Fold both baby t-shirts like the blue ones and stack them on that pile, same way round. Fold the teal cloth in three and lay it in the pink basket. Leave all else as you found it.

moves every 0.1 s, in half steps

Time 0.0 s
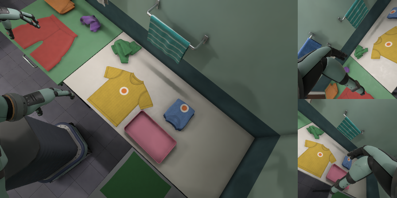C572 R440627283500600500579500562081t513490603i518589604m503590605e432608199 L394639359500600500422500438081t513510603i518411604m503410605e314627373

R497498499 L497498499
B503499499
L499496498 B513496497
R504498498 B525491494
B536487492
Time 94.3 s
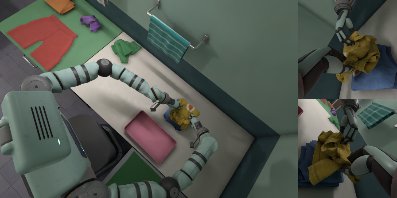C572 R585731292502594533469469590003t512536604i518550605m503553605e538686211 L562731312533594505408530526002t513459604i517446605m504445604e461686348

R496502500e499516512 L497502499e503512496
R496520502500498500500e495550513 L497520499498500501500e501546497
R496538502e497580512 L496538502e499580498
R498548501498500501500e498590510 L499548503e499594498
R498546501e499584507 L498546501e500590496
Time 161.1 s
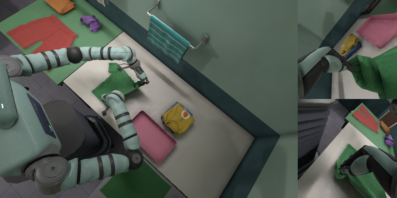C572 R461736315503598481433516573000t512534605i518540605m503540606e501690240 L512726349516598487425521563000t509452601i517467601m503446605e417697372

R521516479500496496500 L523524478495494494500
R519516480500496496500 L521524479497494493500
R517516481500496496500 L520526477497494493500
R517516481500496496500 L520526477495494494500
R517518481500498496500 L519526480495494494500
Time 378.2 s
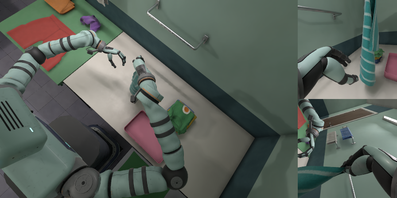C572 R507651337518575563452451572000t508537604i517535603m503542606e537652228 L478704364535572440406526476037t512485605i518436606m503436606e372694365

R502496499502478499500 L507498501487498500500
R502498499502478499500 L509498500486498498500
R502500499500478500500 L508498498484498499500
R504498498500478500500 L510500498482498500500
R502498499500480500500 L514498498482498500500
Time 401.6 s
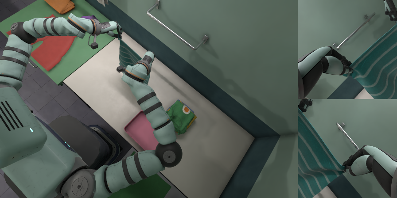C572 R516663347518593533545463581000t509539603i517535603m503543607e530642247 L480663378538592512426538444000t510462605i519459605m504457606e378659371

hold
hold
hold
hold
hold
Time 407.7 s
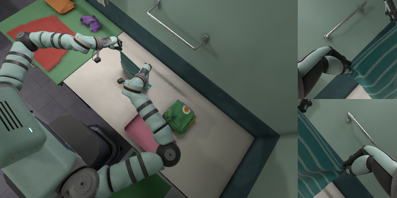C572 R515686345520591537544458580000t509539603i517535603m503543607e533657245 L479686376541590514428542445000t511462605i519458606m504457606e372674370

R472532464 L470532465497500504500
R473532466496500502500 L471532467497500504500
R473534466495500503500 L472534469495500504500
R473536466495500503500 L472536469
R474536468495500503500 L474536468497500504500
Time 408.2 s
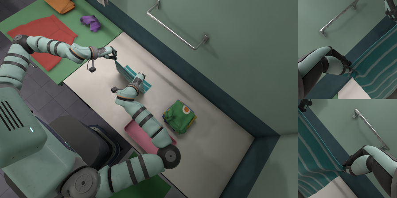C572 R508694337519592534545461580000t509539603i517535603m503543607e534660243 L472695369539591512427539444000t510462605i519458605m504457606e366679369

R477536469 L475538470497500504500
R477538469496498502500 L475538470495500504500
R475538470495498503500 L474536468
R474538468495500503500 L474536468497500504500
R474536468495500503500e499516498 L473538471495500504500
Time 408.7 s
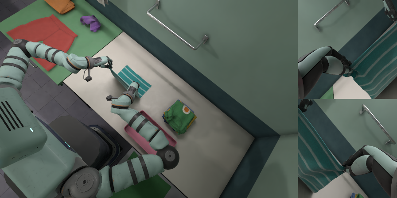C572 R501705330517594531546465582000t509539603i517535603m503543607e534667243 L466705361536593511426535443000t510462605i519458605m504457606e362684367

R474538468e499516498 L475538470
R474536468496500502500e499524498 L474536468497500504500
R477538469495500503500 L474536468495502504500
R477538469495498503500 L475538470
R477538469495498503500 L475540470495500504500
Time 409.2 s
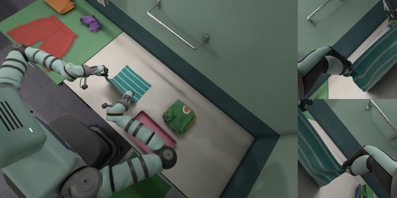C572 R494717321515595527546469583000t509539603i517535603m503543607e534673242 L458717352533594507424531443000t510462604i519458605m504457606e357690364

R475538470495500503500 L475538470495500504500e487516491
R477540471495500503500 L476538472495500504500
R478542473493500503500 L476540473495500504500
R478542473493500503500e494526501 L479542474495500504500
R479544474493500503500e494524501 L479542474496500506500
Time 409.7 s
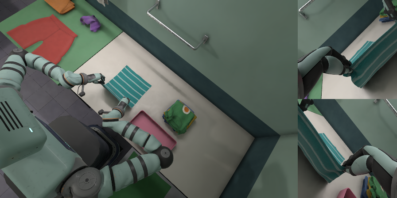C572 R488728315512597523547474584000t509539603i517535603m503543607e532681242 L453728346529596504423526442000t510462604i519458605m504457606e354696361

R483544477491498504500 L480542476494500507500
R485544478491498504500 L484544479493500508500
R487536482493500503500 L488536484494500507500
R491524486495500503500 L490522489495500504500
R494510492 L495510494
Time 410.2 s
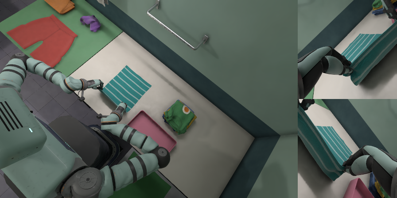C572 R484739310509598516548481586000t509539603i517535603m503543607e530688242 L448740341523597500421518441000t510462604i519458605m504457606e352701358

R497502495
R500500496498500501500 L496498497
hold
hold
hold
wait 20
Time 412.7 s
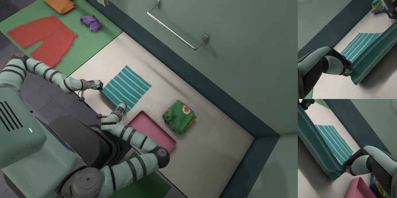C572 R484740310509598515548482586000t509539603i517536603m503543607e530688242 L448740341522597499421518441000t510462604i519458605m504457606e352701358

R504498505496500502500 L504496505496500502500
R512498512495500503500 L510496511495500504500
R517498518493498503500e506476508 L515500517494498507500
R520502524489498505500e505474511 L519502522493498508500
R523504525489500505500e502478510 L522502523493500508500
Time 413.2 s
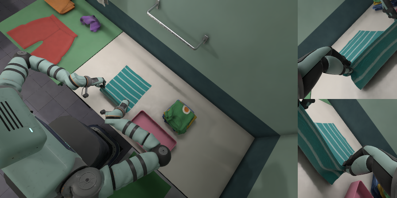C572 R488741315505599509548490587000t509539603i517535603m503543607e531684244 L452741345517598495421510440000t510462605i519458605m504457606e356699360

R523502525490500507500 L520502524494500510500
R521506526490500507500 L519506522493500508500
R521510526489500505500 L519508522492498506500
R520512524491500504500 L517512523490498507500
R519514522492500506500 L519514522490498507500
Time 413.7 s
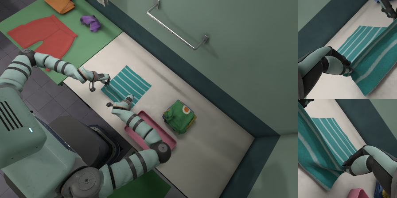C572 R494744322500600499549501587000t509539603i517535603m503543607e530681247 L457745352509599487421499439000t510462605i519458605m504457606e362697363

R518516520490500507500 L517516523492496506500
R518516520490502507500 L516516521491496504500
R518518520492502506500 L515520517489496505500
R516522519491502504500 L515522517490494507500
R514526516489502505500 L514524516490494507500e525500502
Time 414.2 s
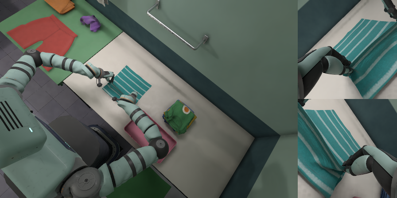C572 R498751328495599490551512585000t509539603i517535603m503543607e528682251 L462751358503598479424489436000t510462604i519458605m504457606e368698363

R513524514492500506500 L510524513489496505500
R511520508494500505500 L507518510491496504500
R504514505495500503500 L504514505495498503500
hold
R501498497 L499500498
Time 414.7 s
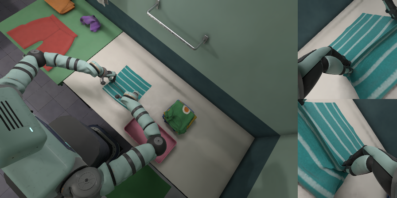C572 R500755330492598485551517584000t509539603i517535603m503543607e526684254 L463755360501596473426483435000t511462604i519458606m504457606e372698363

hold
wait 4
R498496496
Rt508524486i498487492m501491494 L497494499t506472485i497519490m501509494
R497496495502500499500t505502498i500507501m500504498 Lt503495496i499498499m500495498
R497494495t504481502i501522503m500514499 L499494498501498497500t502517500i500484500m499488500
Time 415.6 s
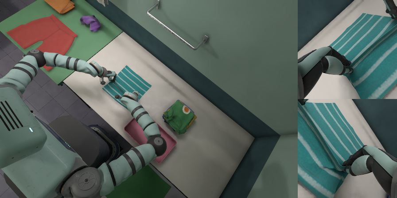C572 R500755330492599485551517584000t509539603i517536603m504544607e526684254 L463755360501596473426483435000t511462604i518458606m505457606e371698363

R499494494502500499500t504476502i501523503m499517499 Lt502519500i499482500m498483500
R497494495t507473502i500525502m500515498 L498494496501500497500t502525500i499482499m498483500
R496494495502500499500t503487500m500508499 Lt500513500i499491499m500491500
R496494495t500497500i499505500m500502500 L499494498502500499500t500505500i500497500m500497500
R497496495502500499500i500501500 L499494498502500499500i500501500
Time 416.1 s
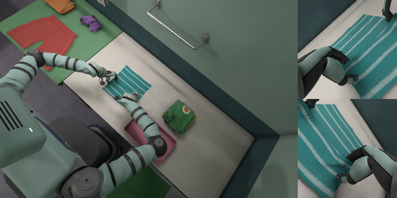C572 R499754329493599487551515585035t514515604i518563605m503563605e527684253 L463754360503597475426485435035t513484604i518437605m503437605e371698363

R498496496t499502500 Lm500501500
R498496496i500499500
hold
L499496498502500499500
hold
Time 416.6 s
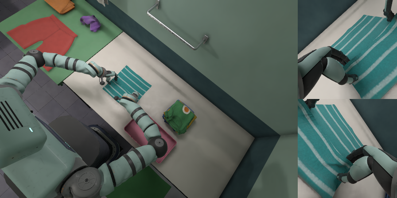C572 R499754328493599487551514585032t513517605i518562605m503562605e527684252 L463754360503597475426486435033t513483604i518438605m503438605e370698363

hold
hold
hold
L501496497
L503496496
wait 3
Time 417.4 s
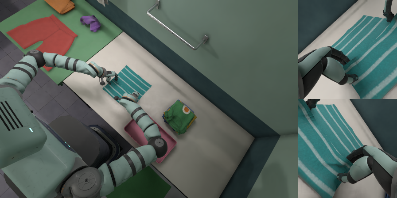C572 R499754328493599487551514585032t513517605i517562605m503562605e527684252 L464754360504597476426486435033t513483604i518438605m503438605e371698363

R499482498502500499500 L497484499503500501500
R502468499504500498500 L498468501505502502500
R505456502505500497500 L500456504510502502500
R510450506507500497500e509470500 L504450509514500502500
R520460519506500495500 L516458524514500502500
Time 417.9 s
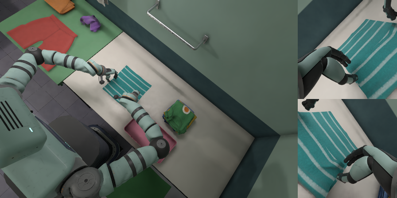C572 R500745329495600492551510585032t513517605i517562605m503562605e529679251 L464746361502598483425490434033t513483604i518438605m503438605e372694365

R531476532505500496500 L526474536512498501500
R537484540505502497500 L533484542512498501500
R537488542505502497500 L536488543509498500500
R537492540505502497500 L533490542506496499500
R536494538 L532494540506496499500
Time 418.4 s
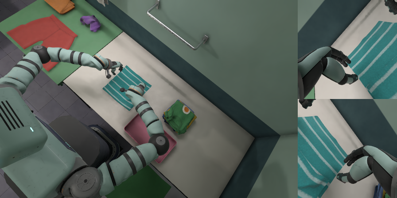C572 R509742339497600495552505585032t513517605i517562605m503562605e527678255 L472742372501600491426495432033t513483604i518438605m503438605e380692365

R536498538503502496500 L532498540509498500500
R534506539505502496500 L531506538509498500500
R534514539505502497500 L529514537506498499500
R532520536504502498500 L528522536506498499500
R531526534504504498500 L527526534506496499500
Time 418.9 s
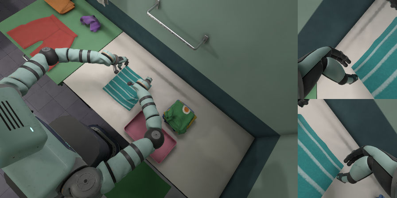C572 R519744351499600498554502584032t513517604i517562605m503562605e522681262 L481745384501600497428498431033t513483604i518438605m503438605e390693363

R528530531 L523528531504496500500
R521526521504502498500 L517524523503498501500
R512516512 L510516513
R504506505 L504506505
L500498500502500499500
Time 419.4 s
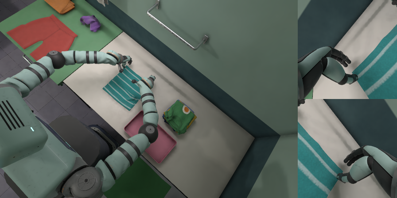C572 R526751358500600500556500583032t513517604i517562605m503562605e517685267 L486751391500600499429499429033t513483604i518438605m503438605e397694360

L498496496
hold
R499498498
R499502498 L499502498
R498506496 L501506497
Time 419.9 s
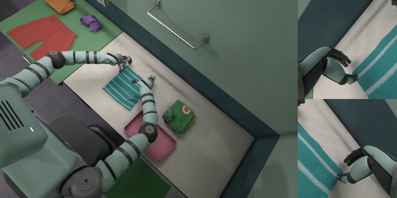C572 R526752358500600500556500583032t513517604i517562605m503562605e516686267 L486752391500600500429500429033t513483604i518438605m503438605e397695360

R500510496 L500510496
R500514496 L500514496
R498516496e489506510 L500516496
R500516496 L498516496
R500510496 L499510498
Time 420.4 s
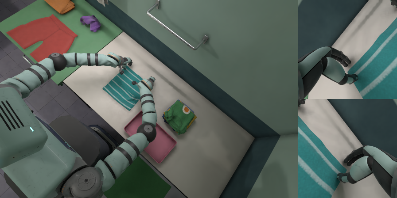C572 R526757358500600500556500583032t513517604i517562605m503562605e515687268 L486757391500600500429500429033t513483604i518438605m503438605e398697359

R498506496 L501506497
R498502496
hold
hold
hold
Rt500504500i500495500m500495500 Lt501496500i500504500m500505500
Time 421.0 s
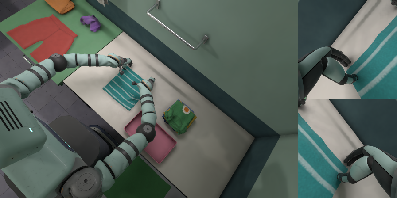C572 R526757358500600500556500583031t512518604i517562605m503562605e515688268 L487758391500600500429500429032t512483604i518438605m503438605e399697358

hold
Ri500495500m500495500 Li500504500m500505500
Rt500504500i500495500m500495500 Lt500496500i500504500m500505500
Rt500504500i500495500m500495500 Li500504500m500505500
Rt500504500i500495500m500495500 Lt500496500i500504500m500505500
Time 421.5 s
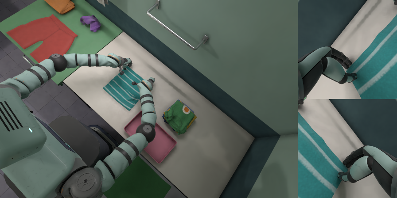C572 R526757358500600500556500583021t512521604i517554605m503554605e515688268 L487758390500600500429500429022t512479604i518444605m503446605e399697358

Rt500505500i500495500m500495500 Lt500496500i500504500m500505500
Ri500495500m500495500 Lt500496500i500504500m500505500
Rt500505500i500495500m500495500 Lt500496500i500504500m500505500
Rt501505500i500495500m500494500 Lt500496500i500504500m500505500
Rt501505500i500494500m500494500 Lt500495500i500505500m500505500
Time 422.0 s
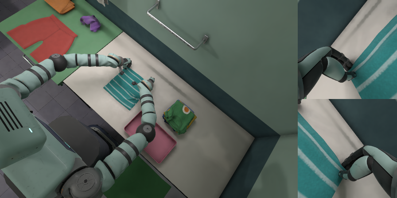C572 R526757358500600500556500583009t512525605i517547606m503547606e515688268 L487758390500600500429500429011t512475604i518450605m503453605e399697358

Rt501506500i500494500m500494500 Lt500495500i500505500m500505500
Rt500506500i500494499m500494500 Lt500495500i500505500m500505500
R499502498t500506500i500494498m500494500 Lt501495500i500505500m500506500
Rt500506500 Lt501495500i500505500
Rt501510497i499493497m500496498 Lt501494500i500506499
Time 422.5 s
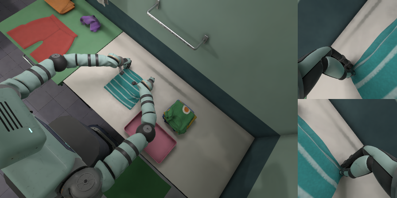C572 R526757358500600500556500583000t512529605i518541605m503540606e515688268 L487757390500600500429500429001t512471605i518456606m503459606e399697358

Rt503524490i498484493m501492495 Lt500493499i500506498m500503499
Rt505536480i496477486m502487491 Lt502484494i499511495m501507496
Rt506538478i496475485m502486491 Lt504470486i497519490m501511493
Ri496476485 Lt506461477i496525485m502515490
Lm501514491
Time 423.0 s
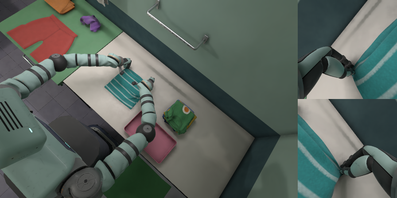C572 R526757358500600500556500583000t513532605i518539604m503537605e515688268 L487757390500600500429500429000t513468605i519458605m504462605e399697358

Lt505463478
Rt505537478
hold
hold
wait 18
R498492496 L496492497502500499500
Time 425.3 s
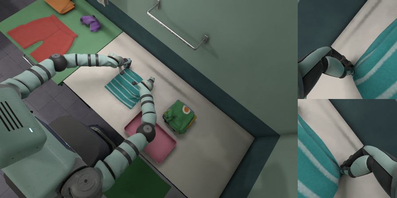C572 R526757358500600500556500583000t513532605i518539604m503537605e515688268 L487758390500600500429500429000t513467605i518458606m504464604e399697358

R497482493501500497500 L494482496504500498500
R493470490505500496500 L494468492505500496500e485488511
R491462486506500495500 L491460486504502494500
R488462484506500495500 L488460484506502493500
R485464483507500497500 L485464483506502495500
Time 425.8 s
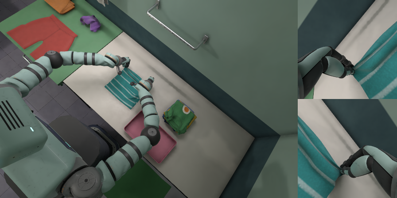C572 R524750355504600504556494583000t513532605i518539604m503537605e520684263 L485750388505600504429506430000t513467605i518458606m504464604e393695361

R484468481509500496500 L483468482506502495500
R483472477508500494500 L483472477506502493500
R481474474506500495500 L481474474506502493500
R478476473507500497500 L478476473506502493500
R477480471507498497500e513496481 L476480472506502493500
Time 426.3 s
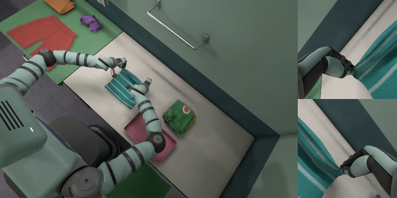C572 R520743350508599511555486582000t513532605i518539604m503537605e525683256 L481743383510599509428514432000t513466605i518458606m504464604e384695363

R477482471506498495500e513496481 L476482472506502495500
R476484472508500494500e509502481 L476486472506502495500
R475488470508500494500 L475490470506502493500
R477492469506498495500 L474492468507502492500
R474498468509498496500 L476496467507502492500
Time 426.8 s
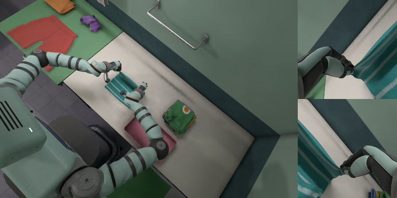C572 R514740343513597519553477581000t513532605i518539604m503537605e528684250 L474740376517597515428523434000t513466605i518458605m504464604e375698363

R476502467509498496500 L477500469507502492500e474512497
R477504469508498494500 L474504468507504492500
R475508470510500493500 L474508468507504492500
R475510470510500493500 L475510470507502492500
R477510471508498494500e498518486 L475512470506502493500
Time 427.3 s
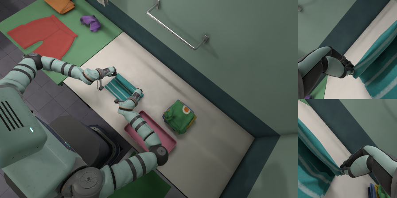C572 R507741334518594529550466579000t513532605i518539604m503537605e529691243 L467742367526594522429534439000t513466605i518458605m504464604e366703360

R477512471506498495500e498516486 L477512471506502493500
R478516473507498497500e495522485 L478516473506502493500
R479520474505498497500e495524485 L478518473505502496500
R482522475505498497500e494524487 L479520474505502496500
R483522477e492522488 L483522477503502496500
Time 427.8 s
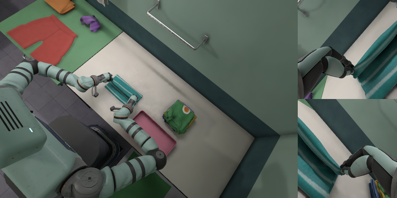C572 R502746328521592534548460578000t513532605i518539604m503537605e528696239 L462746360531592526430540441000t513466605i518458605m504464604e360708356

R487518482504500498500e494518492 L487520482501502497500
R490512489e496510495 L490514489
R495506494e497506499
L498498496
hold
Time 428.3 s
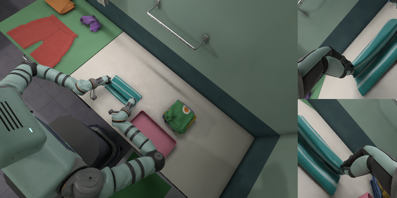C572 R499750325522591536547458577000t513532605i518539604m503537605e527699237 L460750357533591526430542442000t513466605i518458605m504464604e358710354

hold
hold
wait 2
R497504495498500501500 L496504497499500503500
R493510490495500503500 L495510494497500504500
R492512488495500503500 L494512492497500504500
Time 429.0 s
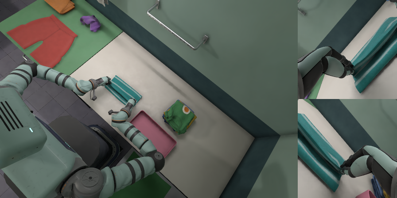C572 R499752324521592534547460578000t513532605i518539604m503537605e527700237 L459752356531592525429540442000t513466605i518458605m504464604e358710354

R493512490495500503500 L494512492496500506500
R495506494 L497506495
hold
L499498498
hold
Rt505536479m501489493 Lt505466479i496525486m501510494
R499496498498500501500t503525487i498487492m501497496 L499496498498500501500t503476487i498515492m500501497
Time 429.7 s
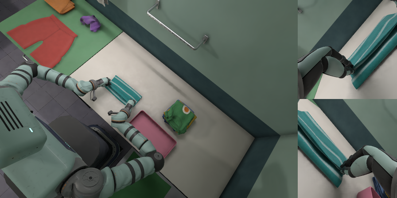C572 R498754322520593532548462579000t513532605i518539604m504537605e526700237 L458754355529593524428537441000t513466605i518458605m504464604e358711353

R499494498496500502500t501502497i500509501m500515502 L499494498t500500498i499495499m500485501
R499494498497500504500t500485500i500521501m499523501 L499494498497500504500t500517500i500481501m500475502
R499494498497500504500t500480501i500521501m499521501 L499494498t500521501i500479500m500477502
R499494498496498502500t500480501i499519499m499515499 L499492498497500504500t500521501i500480499m501480501
R497494499496498502500t500491500i500509499 L499494498497500504500t500509500i500491499m500491500
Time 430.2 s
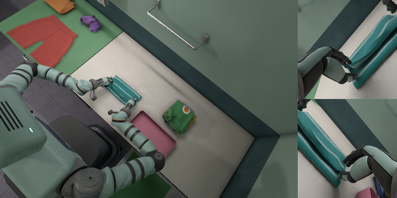C572 R498753322518594529548466581030t513517605i518561606m503560606e527699237 L458753355526594521427534440032t513483605i518438606m503439605e359710354

R496494497495500503500i500503500 L499494498497500504500t500502500i500498500m500496500
R498494496m500501500 L499494498497500504500i500502500
R499496498498500501500 L499494498m500501500
Li500501500
R499496498
hold
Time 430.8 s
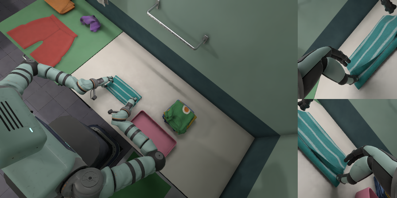C572 R497752322516595526549469582036t513515604i518564605m503564605e527698238 L458752355524595519426531440037t513485605i518436605m503436605e359709355

hold
R499492498498500501500 L498492496499500503500
R498484496495500503500 L498484496496500506500e510486511
R498478496490500507500 L496478497494498510500e514480516
R496474495486500509500 L497474495490498511500
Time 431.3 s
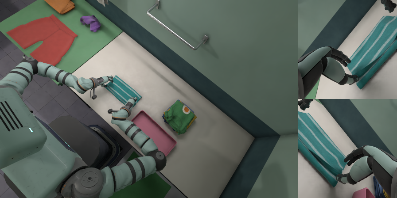C572 R497750322514597522550474583036t513515604i518564605m503564605e528696238 L458750355520597517426526438037t513485605i518436605m503436605e361707357

R493476494483500510500 L496476491487498515500
R492480493481500511500 L494480492486498518500
R491486491481500511500e508470516 L496484491484498518500
R491488491481500511500 L495488489486498518500
R495492494485500509500 L495492489489498514500
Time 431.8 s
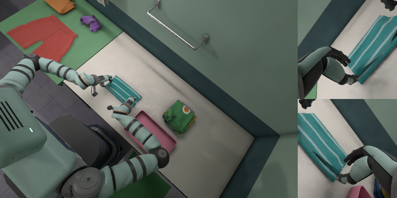C572 R495746319503600505551494586036t513515604i518564605m503564605e530689242 L456746352504600504424506435037t513485605i518436605m503436605e365703360

R497494495490500507500 L497494493491498509500
L496496497
R498496496498500501500
hold
hold
